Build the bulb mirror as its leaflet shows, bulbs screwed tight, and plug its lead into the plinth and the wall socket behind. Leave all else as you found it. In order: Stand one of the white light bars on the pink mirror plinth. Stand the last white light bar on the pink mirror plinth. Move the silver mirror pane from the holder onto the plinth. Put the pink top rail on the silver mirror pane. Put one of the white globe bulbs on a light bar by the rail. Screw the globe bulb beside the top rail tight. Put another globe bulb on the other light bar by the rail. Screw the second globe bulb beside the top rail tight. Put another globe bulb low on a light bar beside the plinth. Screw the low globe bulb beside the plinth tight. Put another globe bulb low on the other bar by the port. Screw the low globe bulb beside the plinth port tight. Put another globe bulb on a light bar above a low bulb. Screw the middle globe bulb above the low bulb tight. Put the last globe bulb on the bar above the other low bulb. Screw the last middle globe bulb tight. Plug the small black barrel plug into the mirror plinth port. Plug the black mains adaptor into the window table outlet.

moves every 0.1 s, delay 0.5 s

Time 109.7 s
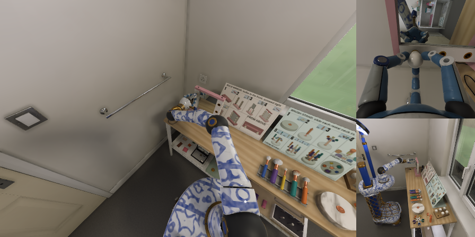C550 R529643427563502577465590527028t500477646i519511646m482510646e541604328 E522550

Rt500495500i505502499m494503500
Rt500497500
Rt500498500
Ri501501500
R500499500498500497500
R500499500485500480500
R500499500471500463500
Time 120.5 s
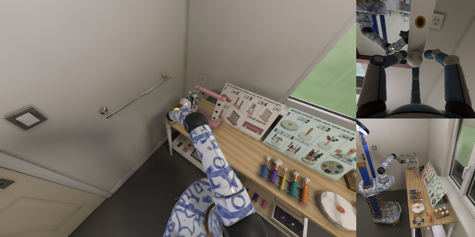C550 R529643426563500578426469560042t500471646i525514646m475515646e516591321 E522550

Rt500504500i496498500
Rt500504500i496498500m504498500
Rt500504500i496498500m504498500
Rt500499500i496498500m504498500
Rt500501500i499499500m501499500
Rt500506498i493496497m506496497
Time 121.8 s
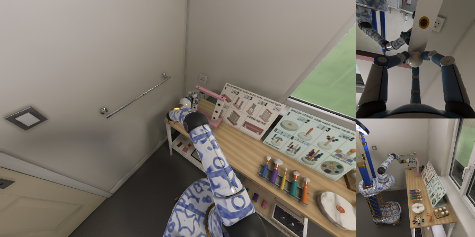C550 R529643426563501578426473561029t500477646i519511646m481512646e516591321 E522550

R500499500536500544500
R500499500536500544500
R501499500536500544500i484493493m513490493
R500500500536500544500
R500500500536500544500
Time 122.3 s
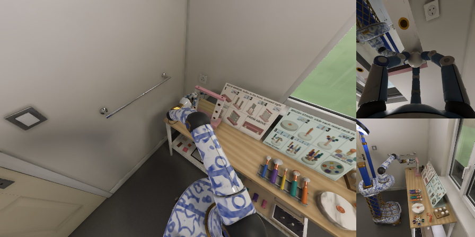C550 R530642427564501577456418538028t500477646i519510646m481512646e518591321 E522550

R500499500536500543500
R500499501535501543500e512505504
R500499501535500543500
R501499500536500543500
R500500500535500543500
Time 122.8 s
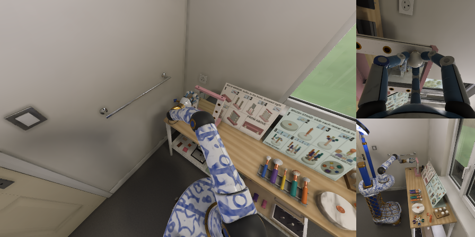C550 R530642427563501577536411472028t500477646i519511646m481511646e523592323 E522550

R500499500536500544500
R500499500536500544500
R499499500536501544500i487491493m515490493
R499499500534501542500
R500499501528500534500
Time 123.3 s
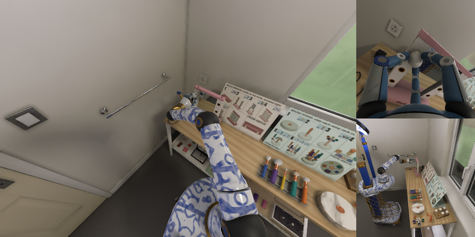C550 R529642427563501577577486437028t500477646i518511646m480511646e528595325 E522550

R500499501521500525500i485491493m515488492
R500499500518500521500
R500499500517500520500i483495492m512486492
R500499500517500520500i482496492m511484492
R500499500517500520500
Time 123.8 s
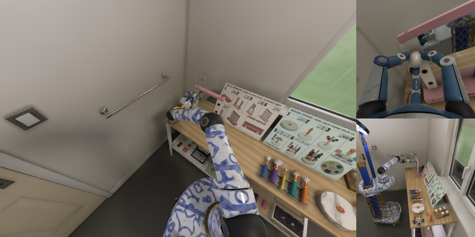C550 R529642427564501577540585465028t500478646i519510646m481513646e534598327 E522550

R499499500517500521500i481498492m510483492
R499499500516500520500
R500499500512500515500i480501492m509483492
R500500500496500495500i478503492m509482492
Ri479505493m508480492
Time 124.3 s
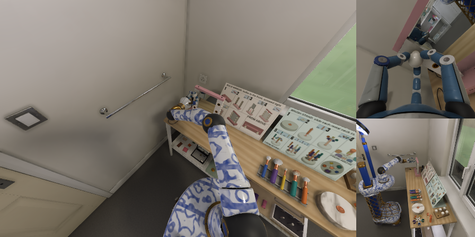C550 R530642428564501577506600494028t500478646i521507646m483514646e537601328 E522550

hold
hold
hold
R499499500t500507497i489498496m509491495
R498499499t500502499i497500499m502497499
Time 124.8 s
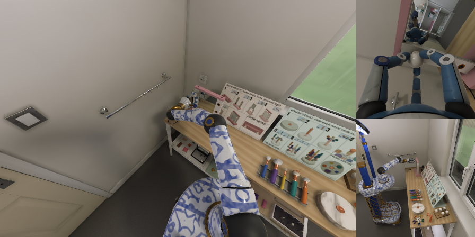C550 R530642428564501577486599510028t500479646i520507645m481514646e538602328 E522550

Rt500499500i501500500m499500500
Rt500498500i501501500
Rt500498500i501501500m498500500
Rt500497500m498501500
Rt500495500i503504500m495502500
R500500500t500495500i504505499m495501500
R497500495497500497500t500496501i504506500
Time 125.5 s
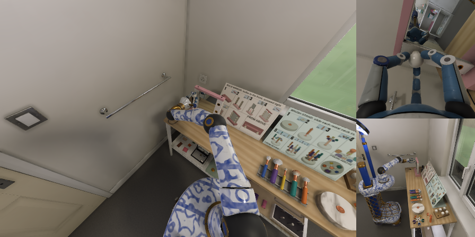C550 R529642427564501577487599509031t500477646i522509646m480515646e538602328 E522550

R492500488493500492500
R488499477491500488500t500498501i500501501
R487500466489500487500t500499500m499500500
R492499460491500490500
R500499458496501495500
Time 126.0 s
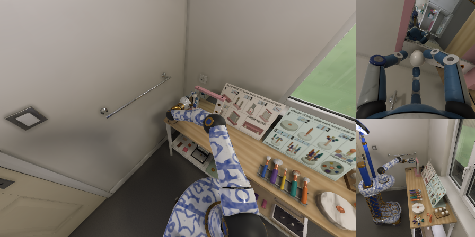C550 R529642427564501577487599509042t500471646i526513646m475516646e538602328 E522550

R504500460
R505500465e502483495
R504499472500501500500e494482494
R503500479e490482493
R502500487e491489495
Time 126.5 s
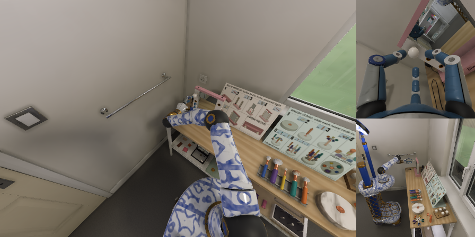C550 R524642413563501578506600494046t500469647i527516647m474516646e538594326 E522550

R501500494
hold
hold
hold
B500497500
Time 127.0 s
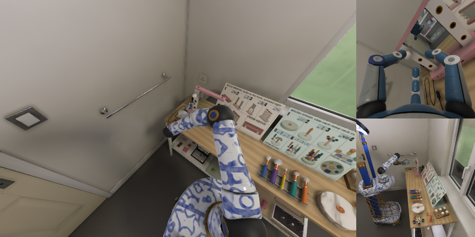C550 R526642395563501578507599493046t500469647i527515647m473516646e538584323 E522550

B501488500
B503477500
B504466500
B504457499
B505449499
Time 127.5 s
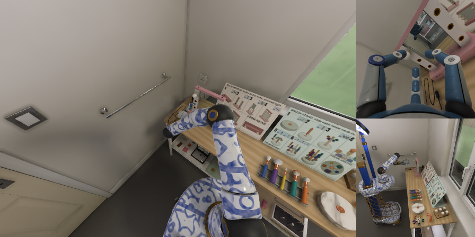C550 R526642394564501577507599493046t500469647i527515647m473516646e537583323 E522550

B506442500
B506439500
R500499500 B506437500
B507438499
B506442499
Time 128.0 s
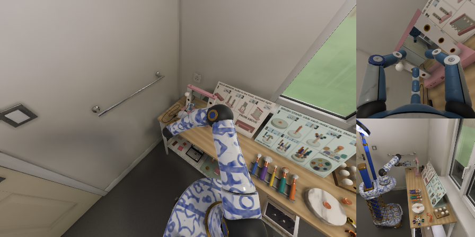C550 R526642394564501577507599493046t500469647i527515647m473516646e535583324 E522550

B505446500
B505453500
B504462500
B503473500
B502484500
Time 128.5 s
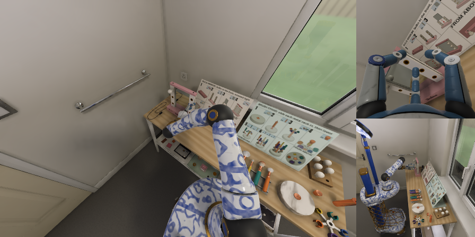C550 R526642394564501577507600493046t500469647i527515647m473516646e534583324 E522550

hold
hold
hold
hold
R511495494496499499500
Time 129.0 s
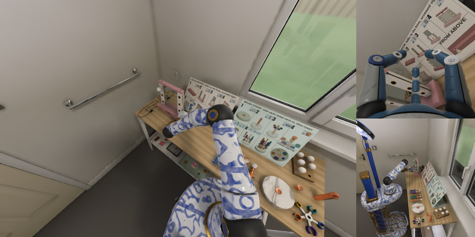C550 R526642394564501577507600493046t500469647i527515647m473516646e536583323 E522550

R522489488491498498500
R533485483487497497500
R540485479484496497500
R548487475482495498500
R553489473482494499500
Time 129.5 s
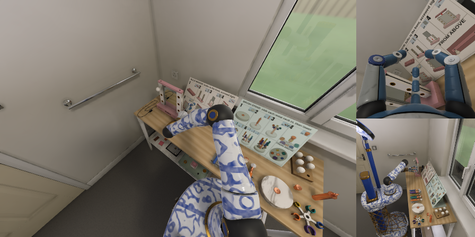C550 R526642394563502577507599492046t500469647i527515647m473516646e537583323 E522550

R556491472482494499500
R557494471481494499500
R556498471481494500500
R555500471482494501500
R555502471483494502500
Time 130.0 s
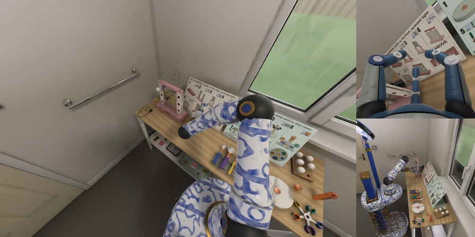C550 R547635382557521580514593466046t500469647i527515647m473516646e555562311 E522550

R555504472483493503500
R555505472482493503500
R555507471483493503500
R555509471484492504500
R556510471483492504500
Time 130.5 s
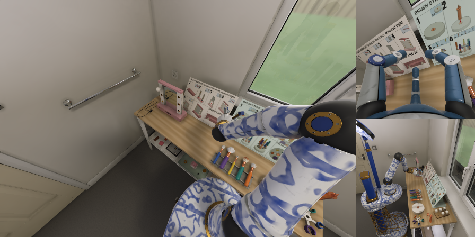C550 R578634366547547575521577439046t500469647i527515647m473516646e567540279 E522550

R555511472484492504500
R554513473484491504500
R554515472485491504500
R553517472485491504500
R553518473486491503500
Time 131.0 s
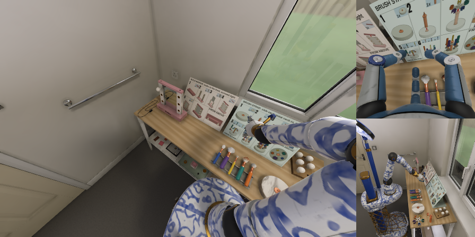C550 R608639350534571562527555421046t500469647i527515647m473516646e567534261 E522550

R552519474487492501500
R551521473488492499500
R550523474490492497500
R550525475490492497500
R548526476489492498500
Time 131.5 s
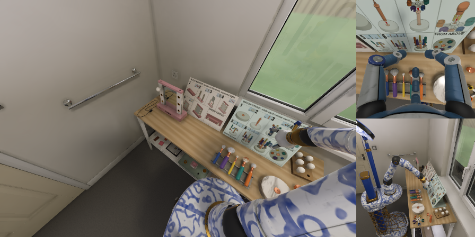C550 R638647334519588543539534414046t500469647i527515647m473516646e581539261 E522550

R545526478488491500500
R540526481487490502500
R534525485487490504500
R528522489489490505500
R522518491491491505500
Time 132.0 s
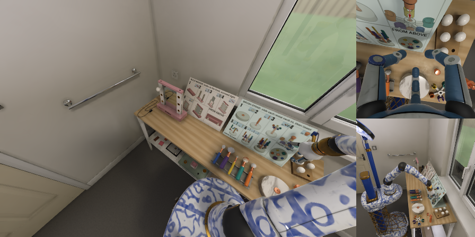C550 R666660318514596526553515417046t500469647i527515647m473516646e599552265 E522550

R516514493492493504500
R509508496495496502500
hold
R500500500
hold
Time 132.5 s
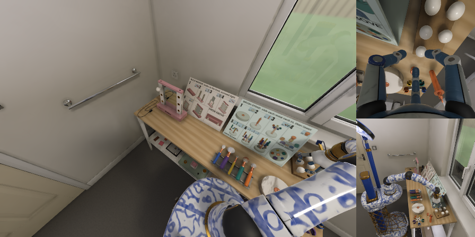C550 R685673308503600505568502427046t500469647i527515647m473516646e615576271 E522550

R500501501
R500507501502500500500
R500513500503500500500
R500517499502500500500
R500517500
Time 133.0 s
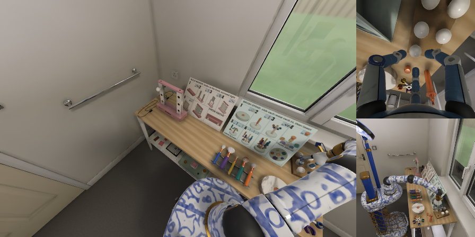C550 R688677306500600500572500430046t500469647i527515647m473516646e619586274 E522550

R500514500
R500510500
R500505500
R500501500
hold
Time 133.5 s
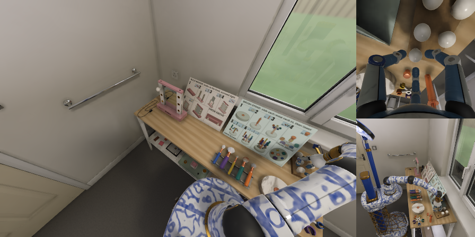C550 R688683306500600502572502430046t500469647i527515647m473516646e620588273 E522550

hold
R500500500t500503500i497498500m502499500
Rt500505500i495497500m504498500e502501496
R499501499t500505500
Rt500505500i495497500m504498500
Rt500505500i495497500m504498500
Rt500505500i495497500m504498500
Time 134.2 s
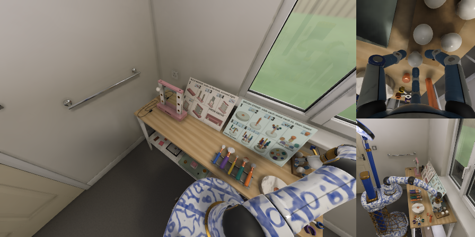C550 R688686306500600502572502430046t500469647i527515647m473516646e621591274 E522550

Rt500505500i495497500m504497500
Rt500503499i496498498m503498499
Rt500506497i491495495m508495496
R500499500t500510495i486492492m513492493
R500493500t500511495m513492493
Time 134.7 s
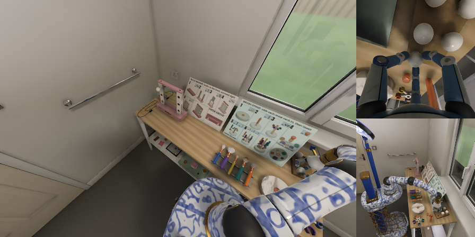C550 R688687306500600502572502430032t500476647i520512647m478513646e621591273 E522550

R500486500m513493494
R500480500
R500476500
R500476500
R500479500
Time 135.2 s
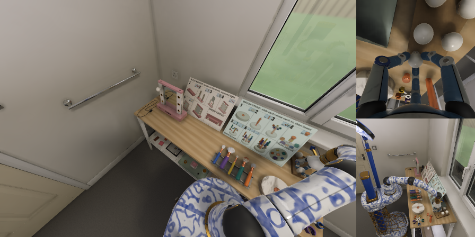C550 R688687306500600502572502430028t500478646i518511646m480512646e621591273 E522550

R500488500
hold
hold
hold
R488496503502494499500
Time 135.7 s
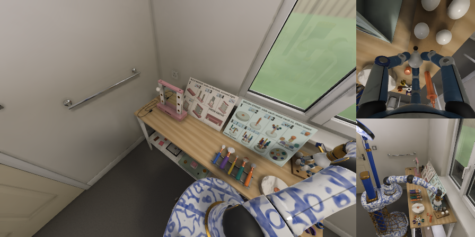C550 R688676306500600503572502430028t500479646i518511646m480512646e619585272 E522550

R475492505505487499500
R462488507507481498500
R455487509509477498500
R448485512510474498500
R443484514512471499500
